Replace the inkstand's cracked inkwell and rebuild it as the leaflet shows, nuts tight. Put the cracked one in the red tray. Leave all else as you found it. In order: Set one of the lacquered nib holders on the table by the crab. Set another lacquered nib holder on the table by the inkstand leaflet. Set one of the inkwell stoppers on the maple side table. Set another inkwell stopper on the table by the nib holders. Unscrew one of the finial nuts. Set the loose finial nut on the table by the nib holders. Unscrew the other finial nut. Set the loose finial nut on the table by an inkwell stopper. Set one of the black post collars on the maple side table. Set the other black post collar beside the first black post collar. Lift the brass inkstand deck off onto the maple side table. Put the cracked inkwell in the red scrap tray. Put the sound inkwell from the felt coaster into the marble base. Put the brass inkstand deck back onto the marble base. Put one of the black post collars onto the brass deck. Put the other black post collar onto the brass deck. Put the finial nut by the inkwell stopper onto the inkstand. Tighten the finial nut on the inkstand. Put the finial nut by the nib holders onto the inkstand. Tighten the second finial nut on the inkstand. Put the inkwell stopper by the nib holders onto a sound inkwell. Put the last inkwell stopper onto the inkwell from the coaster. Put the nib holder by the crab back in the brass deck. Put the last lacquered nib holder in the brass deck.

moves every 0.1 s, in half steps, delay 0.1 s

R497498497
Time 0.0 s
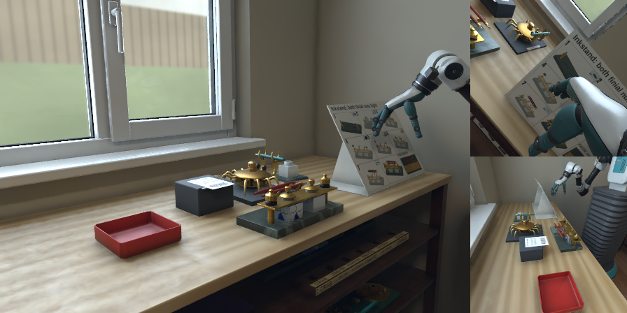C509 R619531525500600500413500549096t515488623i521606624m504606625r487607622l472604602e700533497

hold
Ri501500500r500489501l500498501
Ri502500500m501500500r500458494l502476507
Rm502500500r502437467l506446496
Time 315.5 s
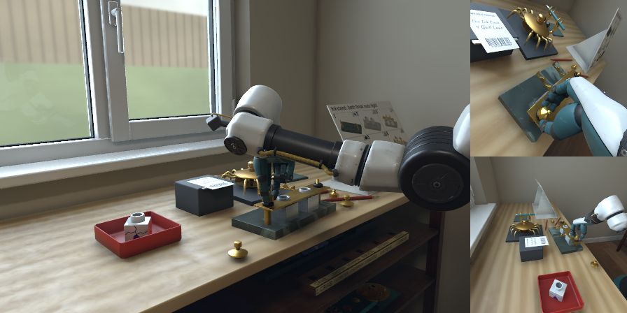C509 R518555447500600501537500593020t512528625i523563625m506563625r490543556l478542551e572525377

hold
R501494498m500501500
Rm500500501r500499502l500499501
Rt502500500i500501500r500498504l501498503
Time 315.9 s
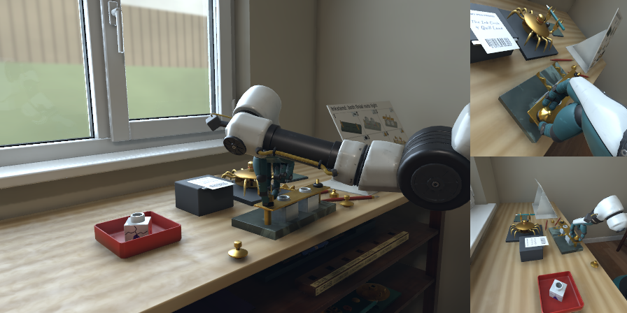C509 R517555447500600501537500593027t512525624i523567625m506567625r490543556l478542551e572525377

R501496498500492500500m500501500r500497505l501497504
R501496496500476500500t502501500r500499506l501499505
R501498496500458500500m501501500
R503498495500444500500r500501503l500500503
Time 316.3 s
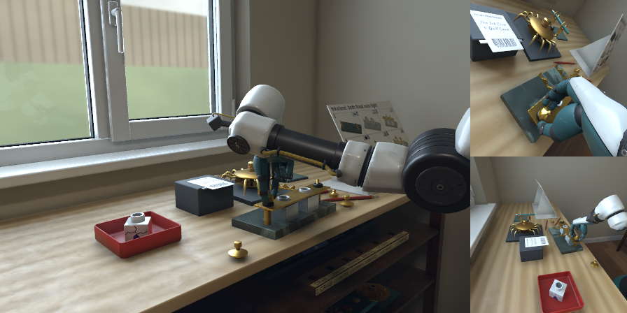C509 R517555447500600500527500596028t514525624i523568625m506568625r490541562l479539556e574526377

R503496497500438500500r500500502
R502494499500434500500l500500502
R499496498501448502500r500499501
R499496496501472502500r500499501
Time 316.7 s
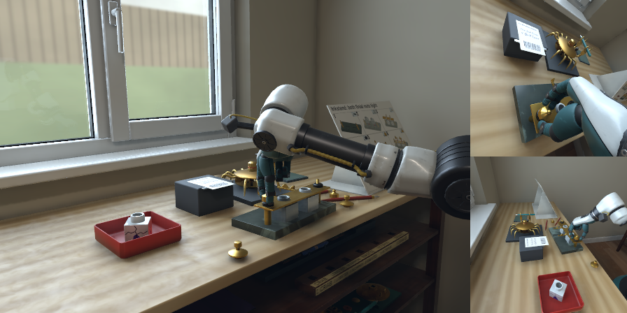C509 R518555447500600500485500599028t515525624i523568625m507568625r490541565l479539559e586530380

R501496496
hold
Rt500505500i500496500m500495500
hold
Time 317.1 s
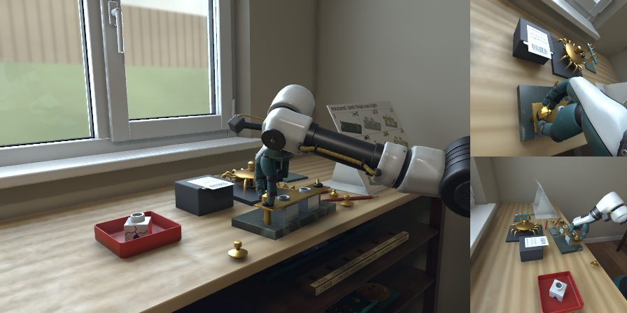C509 R517555447500600501478499598027t515526624i523568625m507568625r490540566l479539560e590530382

Rt500505500i500496500m500495500
Rt501505499i500499500m500498499
Rt502516495i499494498m499493497r500501498l500500498
Rt503526491i499489496m499489495r500500497
Rt503528489i498488495m499488494r500500497l501500497
Rt503528489i498487496m499487494r500500497
Rr500500497l501501498
Rm500487495r500500497l501500498
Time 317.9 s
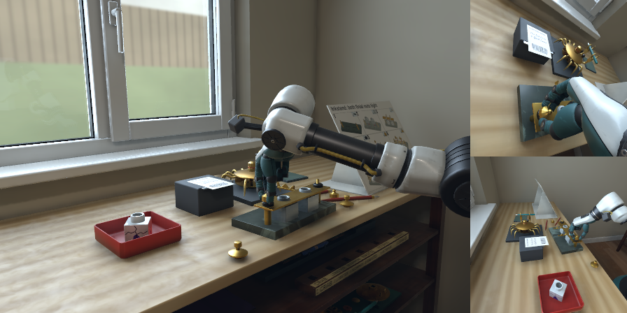C509 R517555447499600500478500598018t515530624i523563624m506563625r490540562l479539557e590530382

R502496499500510500500r500500497l500500498
R502496499500530500500
R500496500500544500500r500501497l500500498
R502496499500550500500
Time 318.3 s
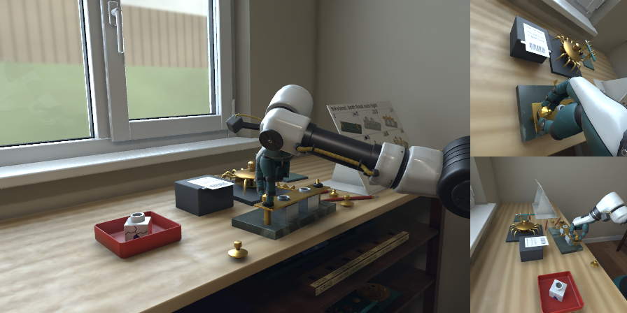C509 R517555447499600500486500599018t515530624i523563625m506563625r490540559l479540554e587530381

R502496499500552500500
R502496499500552500500t505526490i498490496r499501499l500501499
R502496499499550498500
R504496499499546498500t509524491i498492497m499488495r499501499l500501499
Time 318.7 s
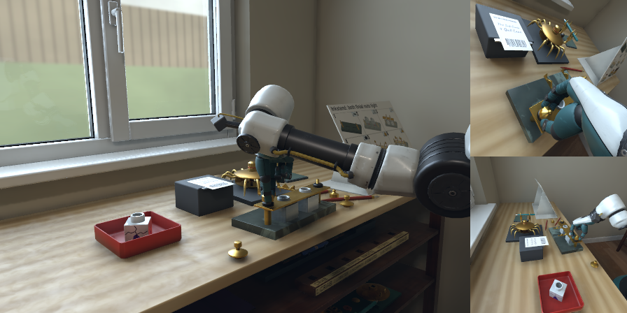C509 R517555447499600500521500598016t510531624i524561625m506563625r490541557l479540552e577528378

R503494497500534500500t511524492r500502499l500501499
R503494497502518499500
Rt512524492
hold
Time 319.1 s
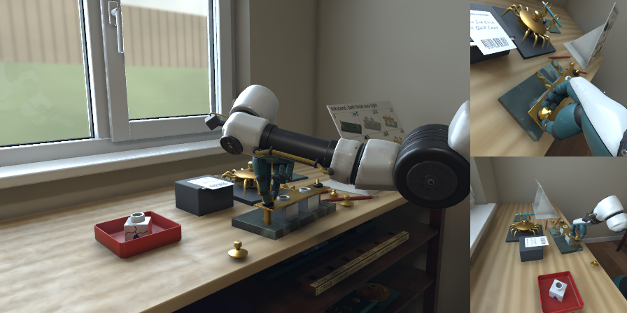C509 R517555447499600500543500590016t509531624i523561624m506563625r490543556l478541551e571524377

Rt513524492
Rt510518494i499494498m500491496
Rt503506499i500498500m500497499
Rt499499500i500501500m500501500
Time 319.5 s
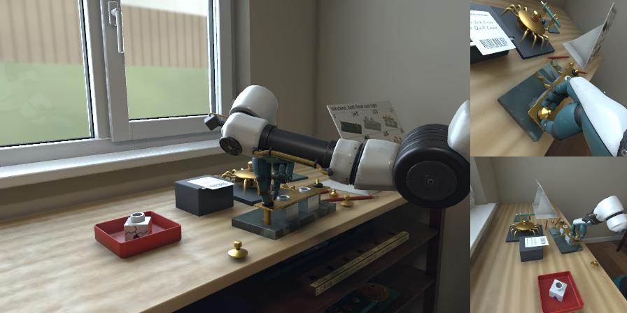C509 R517555447500600501543499590017t510530624i524562624m506563625r490543556l478542551e571524377

Rt499497500i499503500m500503500
Rt500496500i499505500m500505500
Rt503493500i500508500m500506500r500498504l500500503
Rt504495500i500505500l500499503
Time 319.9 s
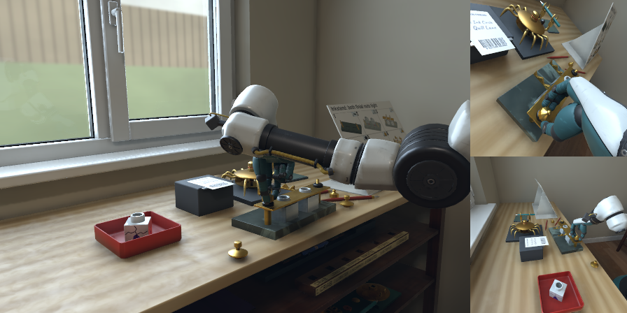C509 R518555447500600501543499590024t509527624i523565625m506567625r490543556l478542551e571524377

Rt504498500r500498507l501498506
R501494498t503500500i500501500m500501500r500500504l501499503
R501478498r500500504l500500503
R501462498500498500500l500500502
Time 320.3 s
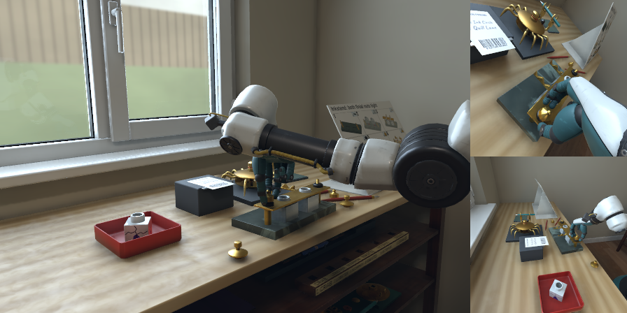C509 R517555447500600501543499590033t514522624i523570625m506571625r490541562l479540557e571524377

R501460498500490500500r500500502
R501468498500480500500r500500502
R504476499500470500500l501500501
R504480501500464500500r500499501
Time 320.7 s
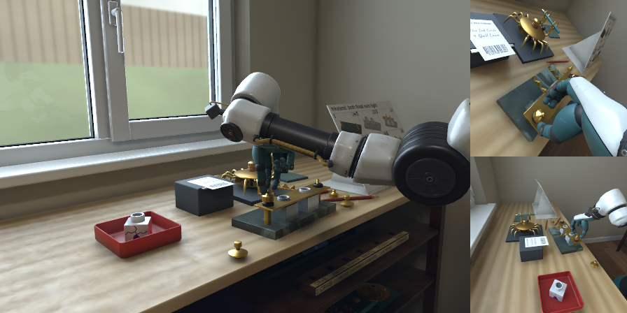C509 R517549447500600500537500593034t515522624i524571625m506571625r490541565l478540559e571524378

R507484502500460500500l500499501
R509486504500460500500
R510490506500460500500
R512490507500458500500
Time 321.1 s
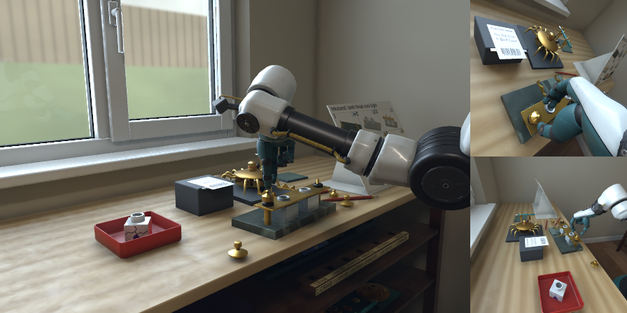C509 R518546448500600500512500599034t515522624i524571625m506571625r490540566l478539560e579526381

R512492507501458502500
R512492507501460502500
R512492507500460500500
R510492508500460500500
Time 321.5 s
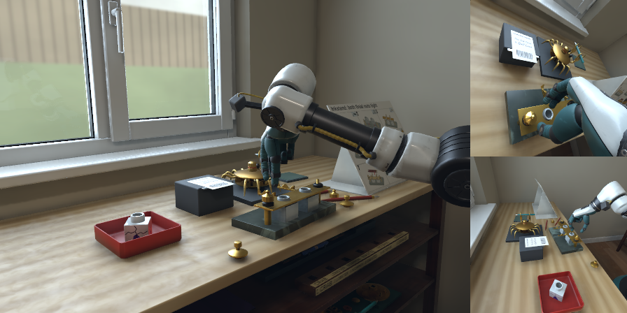C509 R521545450500600501484499599034t515522624i524571625m506571625r490540566l478539560e590527386

R512492507500460500500
R512494507500460500500
R512494507500460500500
R512494507501460502500
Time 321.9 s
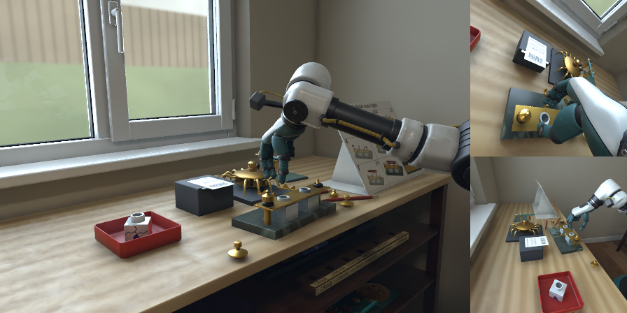C509 R523545451500600501457500590034t515522624i524571625m506571625r490540566l478539560e601523393

R512492507501458502500
R513494509500460500500
R510494508500460500500
R510494508498460501500
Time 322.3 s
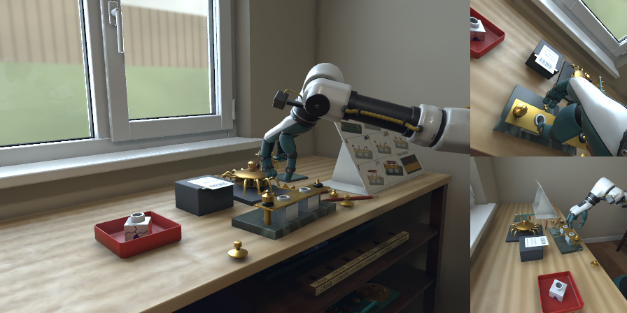C509 R525544453500600501434499575034t515522624i524571625m506571625r490540566l478539560e612516400

R510492508501460502500
R513494509501460502500
R512494507500464500500
R510494506500470500500
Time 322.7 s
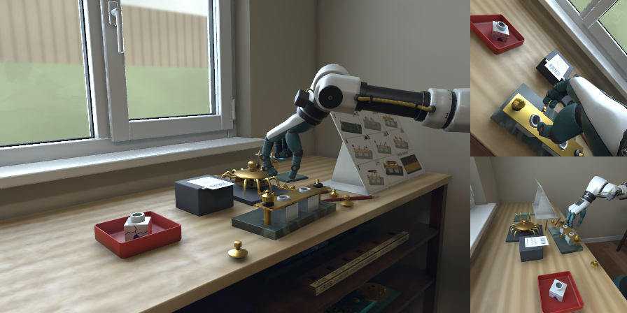C509 R527544455500600501416499554034t515522624i524571625m506571625r490540566l478539560e619507406

R505496503500482500500
R502496499
hold
hold
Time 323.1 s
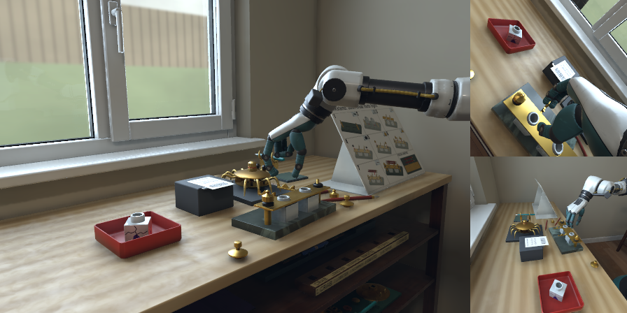C509 R528544457500600500409499541034t515522624i524571625m506571625r490540566l478539560e621502408

hold
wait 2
B499497499
B497491498
B495483498
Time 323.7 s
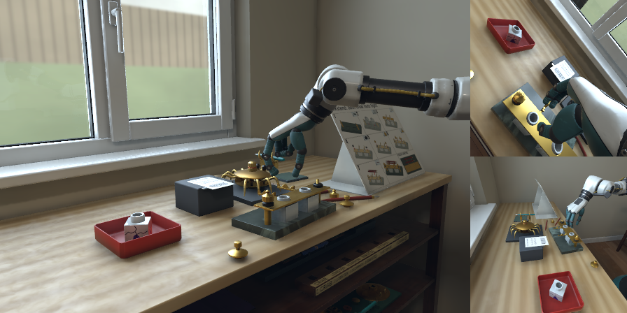C509 R528544457500600501409500541034t515522624i524571625m506571625r490540566l478539560e621502409

B494477498
B492471497
B491466495
B489461495
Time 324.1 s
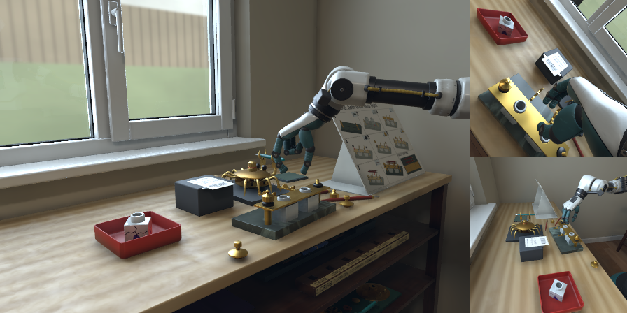C509 R535544467500600500409500542034t515522624i524571625m506571625r490540566l478539560e627502416

B489459495
B488457495
B488456494
B487456494
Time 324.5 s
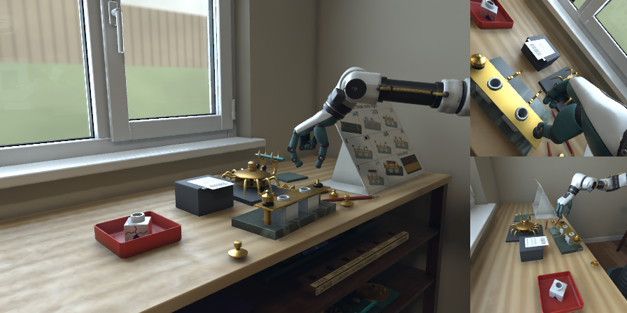C509 R547544483500600500410500543034t515522624i524571625m506571625r490540566l478539560e638502430

B488457495
B489460495
B490463495
B491468496
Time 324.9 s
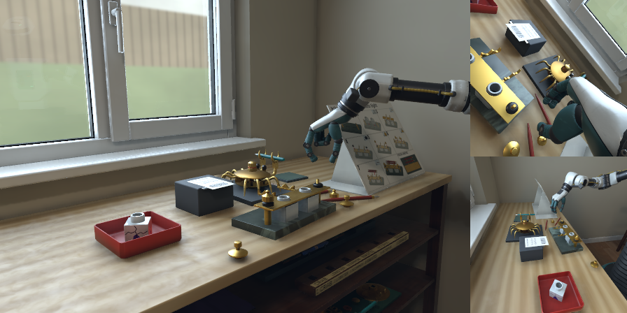C509 R560544499500600500411499545034t515522624i524571625m506571625r490540566l478539560e650502445

B492473497
B494479498
B496486498
B498493499
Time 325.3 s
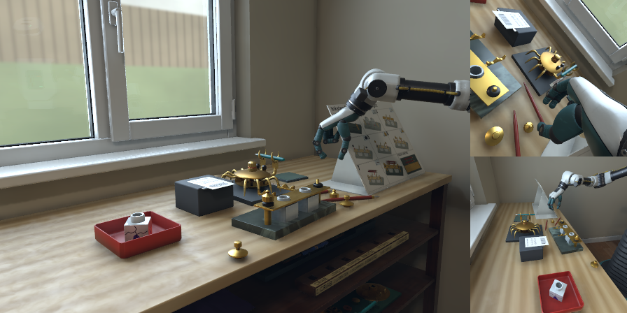C509 R568544508499600500411499545034t515522624i524571625m506571625r490540566l478539560e658502455

hold
hold
hold
hold
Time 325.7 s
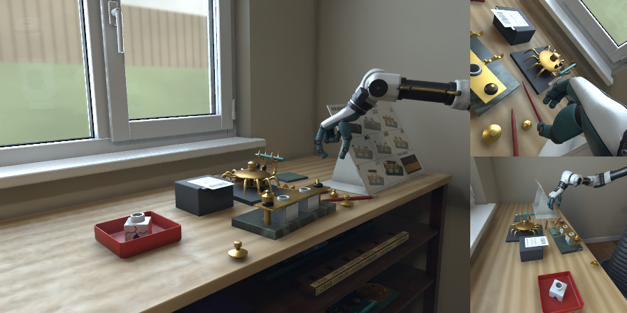C509 R568543509500600501411499546034t515522624i524571625m506571625r490540566l478539560e659502456

hold
hold
hold
hold
R504516501500488500500
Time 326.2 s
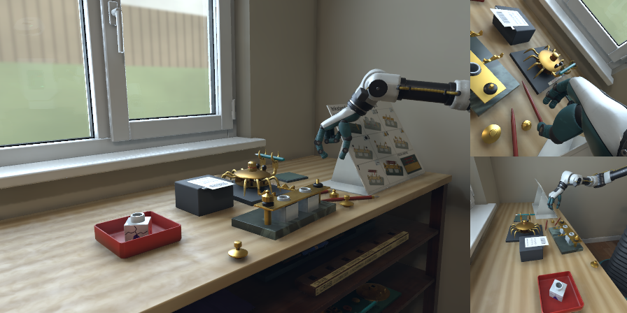C509 R568544509500600500411499546034t515522624i524571625m506571625r490540566l478539560e659502456

R507538504500476500500
R510558508500466500500
R513562509500464500500
R513558509500464500500
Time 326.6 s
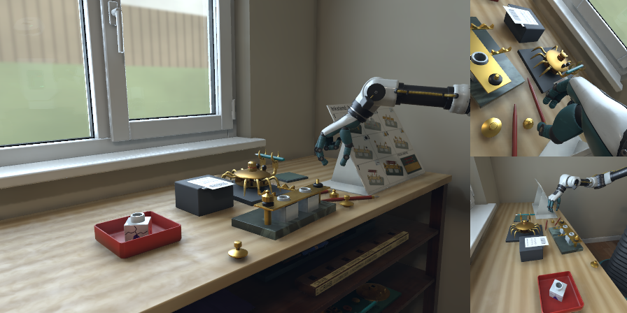C509 R570551510500600500406500533034t515522624i524571625m506571625r490540566l478539560e658505455

R510548506500470500500
R504526501500480500500
hold
R501496498
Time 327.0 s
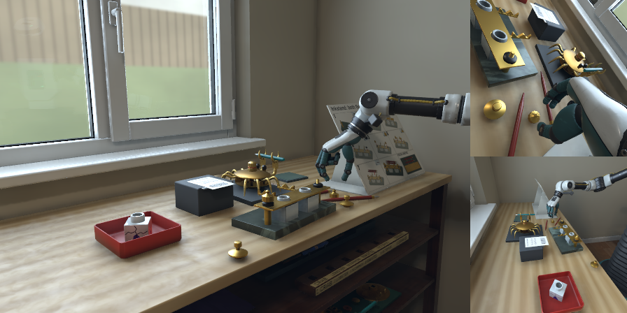C509 R571561512500600500401500513034t515522624i524571625m506571625r490540566l478539560e652508454

hold
hold
hold
R499516498
R498534499
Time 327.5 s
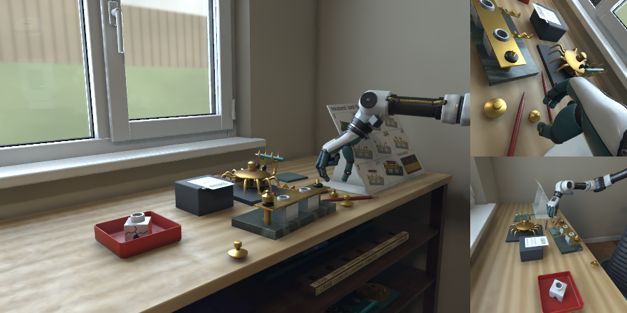C509 R571561512500600500401500512034t515522624i524571625m506571625r490540566l478539560e652508454

R496544499
R498538501
R499532498
R501528496
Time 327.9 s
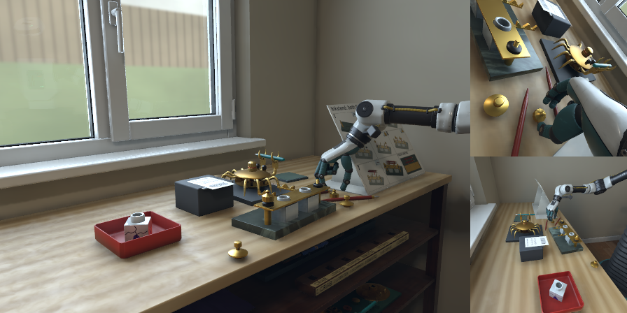C509 R571569512500600499401500512034t515522624i524571625m506571625r490540566l478539560e647512452

R501514498
hold
R501496498
Rt500504500i500496500m500495500
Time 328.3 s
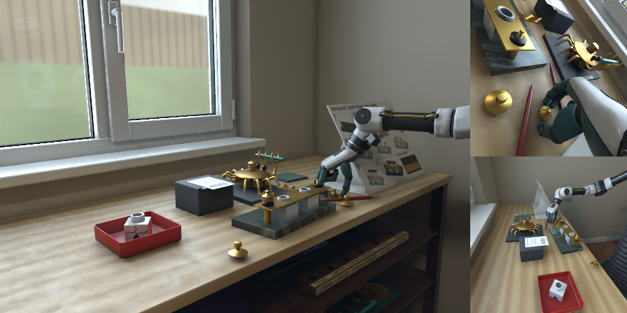C509 R571573512500600500401500513034t515522624i524571625m506571625r490540566l478539560e646514450

Ri500491500
Rt500504500i500497500m500495500
Rt500504500i500497500m500495500
Rt500504500i500497500
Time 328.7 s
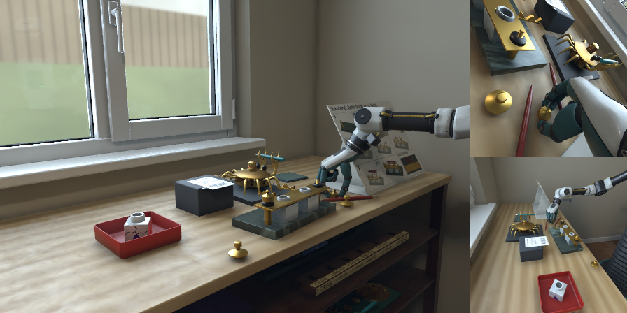C509 R571573512500600500401500513025t515526624i524565625m506566625r490540566l478539560e646514450

Rt500504500
Rt500501500i500501500
Rt501506499i499499500m500497499r500500499l501500499
Rt501511497i499496499m500495498r500500497l501500497
Rt501513497m500495498
